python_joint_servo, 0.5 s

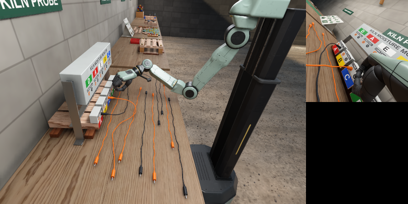R joints 17 20 97 51 -69 -62, 736 -11 96, 53 17 -83, 58 64 50, 0, tips 22 46 129, 25 63 131, 8 53 89, -13 48 80. Torso joints 610. Base. Camera 535 939 622, -3 -85 -53, -100 0 6
arm.servo_j([0.294, 0.353, 1.695, 0.886, -1.209, -1.089])
arm.gripper.move(0.000)
arm.move_thumb(0.022, 0.046, 0.129)
arm.move_index(0.025, 0.063, 0.131)
arm.move_middle(0.008, 0.053, 0.089)
arm.move_ring(-0.013, 0.048, 0.080)
torso.move(0.610)
base.move(0.000, 0.000, 0.000)

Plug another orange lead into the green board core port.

arm.servo_j([0.296, 0.256, 1.791, 0.729, -1.001, -0.749])
arm.move_thumb(0.022, 0.049, 0.127)
arm.move_index(0.025, 0.060, 0.129)
arm.move_middle(0.008, 0.053, 0.085)
arm.move_ring(-0.013, 0.048, 0.076)
